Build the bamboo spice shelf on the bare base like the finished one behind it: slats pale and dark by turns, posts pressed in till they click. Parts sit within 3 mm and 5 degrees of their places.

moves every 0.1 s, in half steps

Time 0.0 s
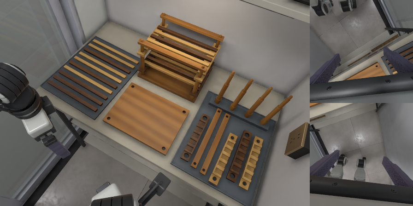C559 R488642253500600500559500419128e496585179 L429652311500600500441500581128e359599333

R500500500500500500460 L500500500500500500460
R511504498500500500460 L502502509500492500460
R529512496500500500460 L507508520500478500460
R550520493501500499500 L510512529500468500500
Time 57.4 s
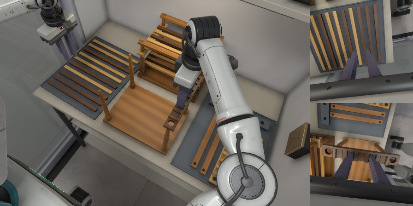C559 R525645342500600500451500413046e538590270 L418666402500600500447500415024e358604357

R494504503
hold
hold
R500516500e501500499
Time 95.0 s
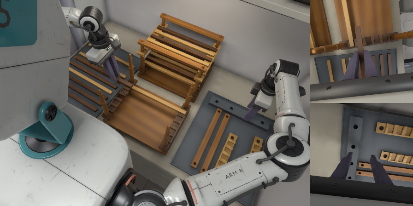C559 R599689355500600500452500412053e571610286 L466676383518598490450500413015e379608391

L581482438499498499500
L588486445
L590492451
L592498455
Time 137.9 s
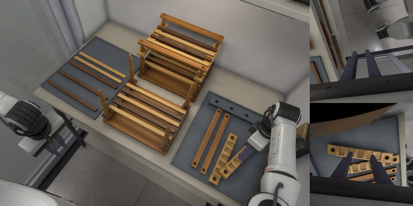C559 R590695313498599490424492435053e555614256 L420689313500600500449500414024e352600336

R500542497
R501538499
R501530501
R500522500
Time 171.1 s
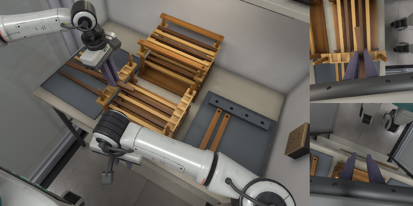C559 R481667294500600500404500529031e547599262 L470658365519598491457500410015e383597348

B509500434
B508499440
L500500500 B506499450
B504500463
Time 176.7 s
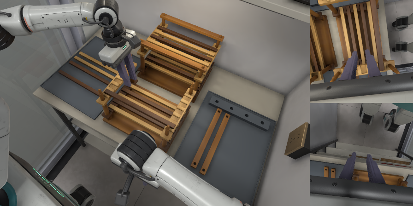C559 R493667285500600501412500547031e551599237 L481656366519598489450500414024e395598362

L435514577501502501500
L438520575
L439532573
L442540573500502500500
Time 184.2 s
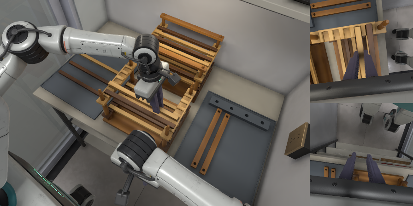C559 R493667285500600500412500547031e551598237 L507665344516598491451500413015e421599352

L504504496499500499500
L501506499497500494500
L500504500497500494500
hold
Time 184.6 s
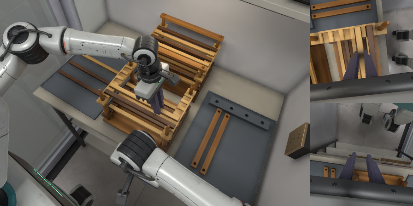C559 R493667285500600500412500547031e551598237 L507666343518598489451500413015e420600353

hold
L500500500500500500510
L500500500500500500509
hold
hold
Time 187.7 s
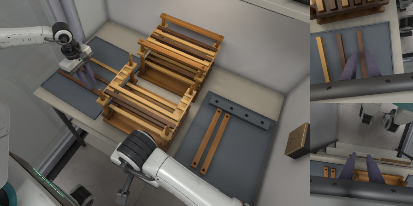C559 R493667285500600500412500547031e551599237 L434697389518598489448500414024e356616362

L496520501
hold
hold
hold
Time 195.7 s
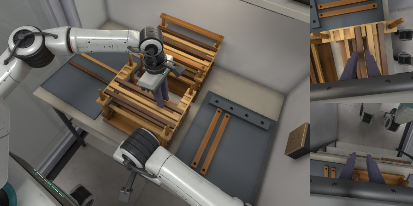C559 R494667286500600500412500547031e551599237 L511665350518598490451500413024e423601351

R557522551 L455462527
R572526562 L427476544
R583526563 L415482558
R590522559e503514500 L415486561499502501500
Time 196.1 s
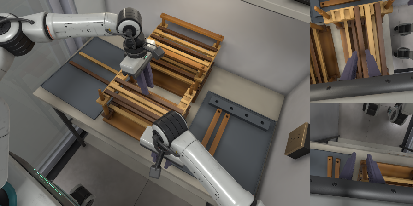C559 R512673300499600500412500547031e552605237 L494658361519598490451501413024e410597357

R595520555 L416488562
R596518551 L417494566
R600520545 L418504571500502500500
R601522544 L422512572
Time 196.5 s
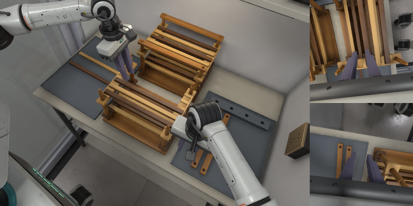C559 R530677310499600500412499547031e552608238 L478657374519598489450500413024e393599362

R601528541 L427522574
R599532538 L431532573500502503500e460514506
R593536535 L435544572
R585536531 L441552569
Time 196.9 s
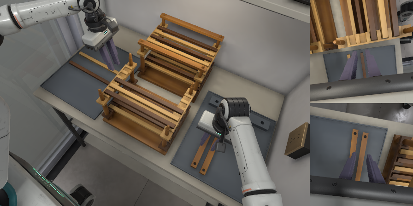C559 R552684318499600500412500547031e551613243 L463664390518598489449500414024e383603364

R562528525 L444566564
R539520516 L449574557
R519508510 L455580551500502500500
L461584546
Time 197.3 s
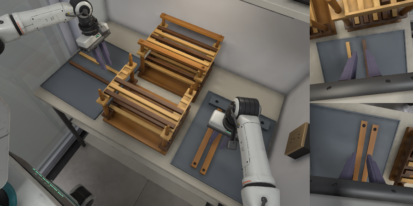C559 R562689321500600500412500547031e550616247 L452680403518598488448499415024e379611366

L467586538
L474582528503500500500
L485564516
L491542508
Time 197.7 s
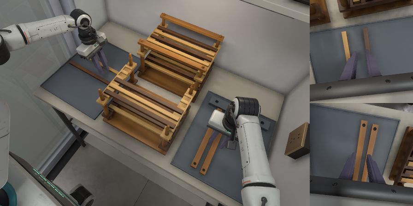C559 R562689321500600500412500547031e550616247 L445698409518598489448500415024e379620366

L497520503
hold
hold
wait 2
B501500500
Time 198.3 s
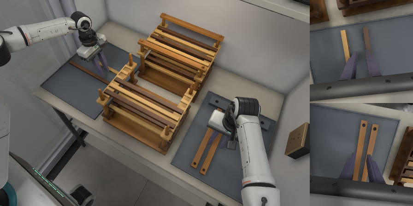C559 R562689321500600500412500547031e550616247 L445700410518598489448500415024e379621366

B509500500
B523500500
B532500500
B528500500
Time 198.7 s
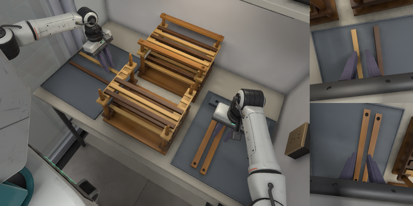C559 R568689330500600500412500547031e555616254 L451700418518598489448500415024e384621373

B515500500
hold
hold
hold
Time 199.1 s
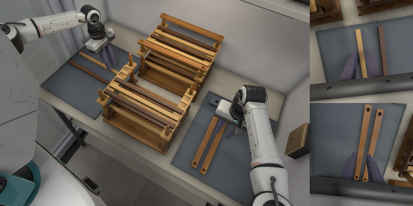C559 R569689331500600500412500547031e557616257 L452700419518598489448500415024e386621376

hold
hold
hold
L500514500
L501526501
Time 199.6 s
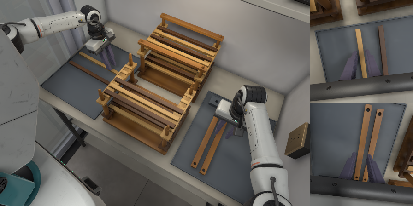C559 R569689331500600500412500547031e557616257 L452701419518598489448500415024e386621376

L501528501
L501526501
L500522500
L500518500
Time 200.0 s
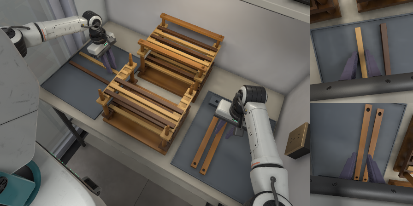C559 R569689331500600500412500547031e557616257 L452706419518598489448500415024e388624376

L500510500
hold
L500500500
L500500500500500500476
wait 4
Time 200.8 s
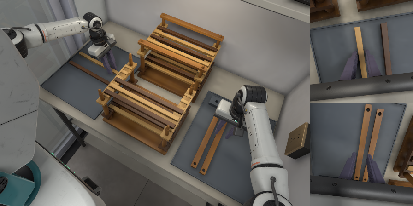C559 R569689331500600500412500547031e557616257 L452708419518598489448500415024e388625376

hold
hold
hold
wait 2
L500482500
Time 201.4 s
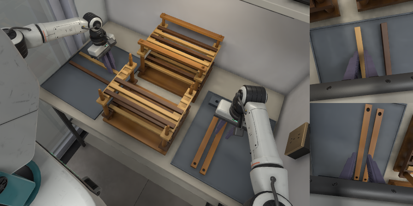C559 R569689331500600500412500547031e557616257 L453708419518598489448500415015e388625376

L499462501
L496444504
L491434502
L483418505500498500500
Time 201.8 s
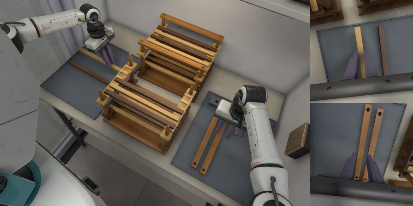C559 R569689331500600500412500547031e557616257 L452699420518598489448500415015e385620376

L476406506
L475400496
L480402483499500501500
L494410463
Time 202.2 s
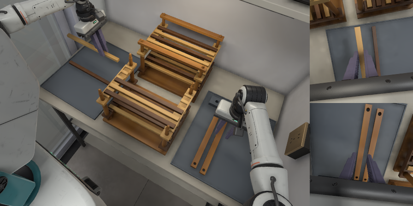C559 R569689331500600500412500547031e557616257 L447675419518598490449501414015e379611375

L509420441e476460492
L527438428e484462491
L543456419499498501500e497474494
L555470418
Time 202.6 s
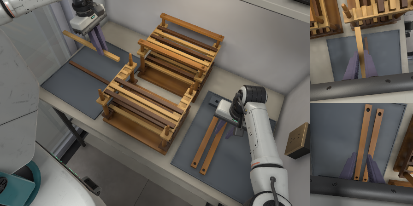C559 R569689331500600500412500547031e557616257 L452661404518598490449500414015e375603373

L564478418
L569484422499500499500
L573490426
L576492429
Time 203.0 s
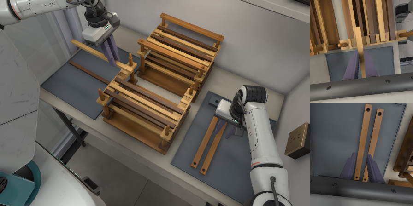C559 R569689331500600500412500547031e557616257 L467657387518598490450500414015e383600374

L579494432e561484496
L581496435e568482492
L584496438500498500500e574482487
L588496442
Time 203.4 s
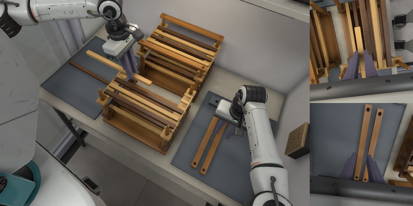C559 R569689331500600500412500547031e557616257 L485656372518598490450500413015e399597372

L589496444
L591498448500500497500
L592502453
L589508461
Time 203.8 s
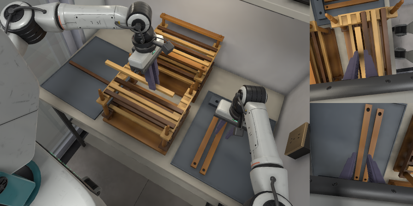C559 R569689331500600500412500547031e557616257 L505656361518598489450500413015e418596366

L580516469
L555522480501498499500
L529524490
L510514499
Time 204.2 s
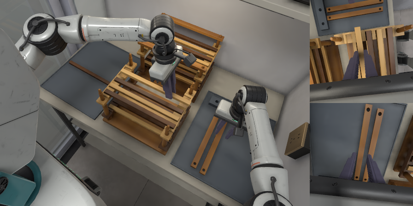C559 R569689331500600500412500547031e557616257 L518660355518598490451500413015e430599360

hold
hold
L500500500
L499502501
L487508506
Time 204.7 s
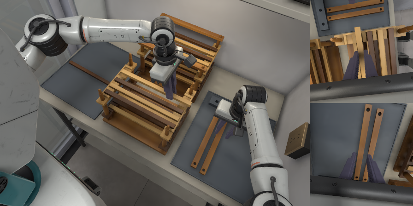C559 R569689331500600500412500547031e557616257 L518661356518598490451500413015e430599360

L475514514500500503500
L479518513501500504500
L491520505501500504500
L501514499
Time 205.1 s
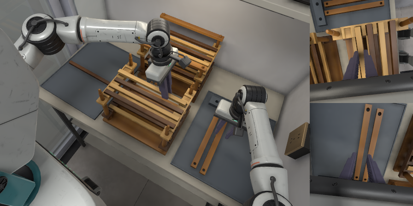C559 R569689331500600500412500547031e557616257 L514665358516598491451500413015e428601362

L506506495
L504504496500500497500
L501506499499500496500
L500504500497500497500
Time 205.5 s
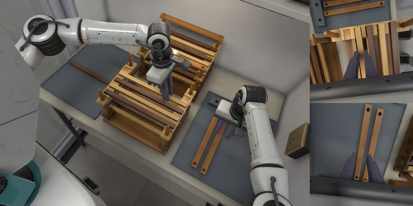C559 R569689331500600500412500547031e557616257 L515666357518598490451500413015e428602362

hold
hold
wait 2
L500502500500500500510
L500502500500500500509
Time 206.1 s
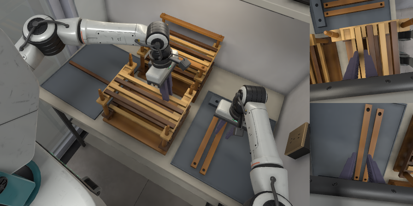C559 R569689331500600500412500547031e557616257 L515666357518598490451500413015e428602363

hold
hold
hold
hold
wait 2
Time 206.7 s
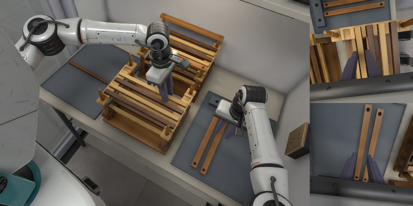C559 R569689331500600500412500547031e557616257 L515667357518598490451500413024e428602363

L496478504
L484460509
L456462526
L427474541500502500500
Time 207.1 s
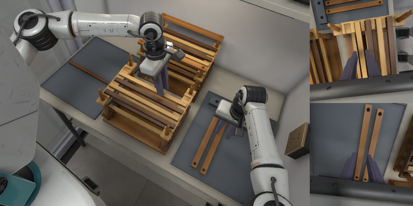C559 R569689331500600500412500547031e557616257 L510661360518598490451500413024e423599364

L412482549e415486534
L408486550e413490529
L407488549499502501500e414496524
L407492549
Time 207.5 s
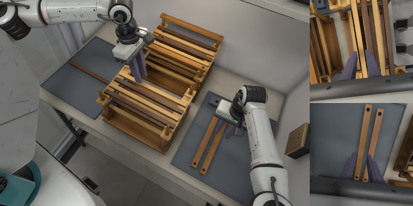C559 R569689331500600500412500547031e557616257 L491657371519598489450500413024e403597371

L408500550
L409508552
L412520552501502501500
L415532552
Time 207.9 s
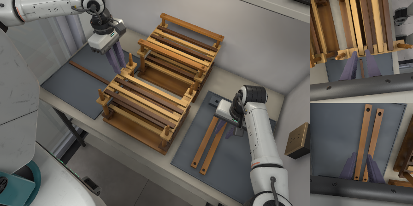C559 R569689331500600500412500547031e557616257 L468660383519598490449501414024e385600374

L422546551
L429556550499502501500
L436568549e458526498
L445576547
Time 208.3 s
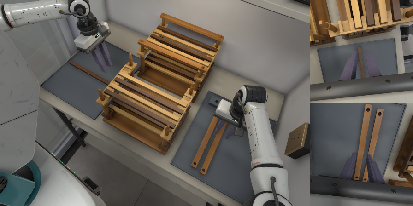C559 R569689331500600500412500547031e557616257 L453673394518598489448500414024e372607373

L454582544
L460586542501502501500
L467586535
L475582526
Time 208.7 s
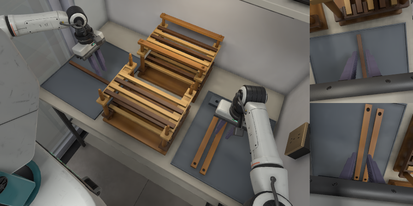C559 R569689331500600500412500547031e557616257 L444692403517598488447499415024e368615373

L485562516
L494540508
L500518503
L500506500
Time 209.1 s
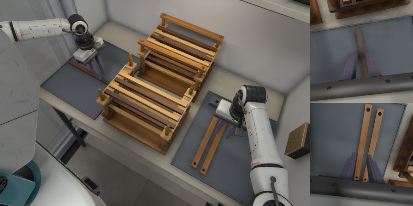C559 R569689331500600500412500547031e557616257 L443700404517598489447500415024e368619374

L500500500
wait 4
L501498499
hold
hold
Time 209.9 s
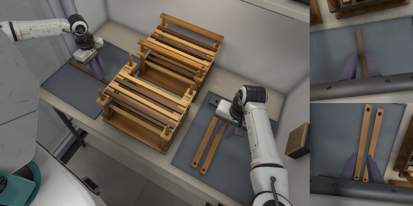C559 R569689331500600500412500547031e557616257 L443699404517598489448500415024e368619374

hold
L500514500500498500500
L500528500
L500532500500498500500
